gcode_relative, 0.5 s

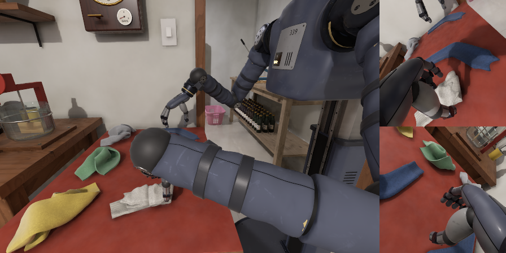R 467 -170 908, 0 -1 -100, 98 18 0, 66, tips 15 6 124, 21 87 125, 4 87 125, -12 88 121, -27 88 110. L 483 164 857, 3 -17 -98, -18 97 -18, 45, tips 15 -5 124, 15 -88 125, 6 -44 74, -10 -41 66, -22 -39 59. Base. Camera 417 548 1161, -1 -94 -35, -100 2 -3

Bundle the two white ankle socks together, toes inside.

T1 G91 G1 X0.0 Y0.0 Z0.0 A0.0 B0.0 C0.0 S66.3
T2 G91 G1 X0.9 Y-2.9 Z-23.9 A-0.2 B0.0 C-0.4 S44.8
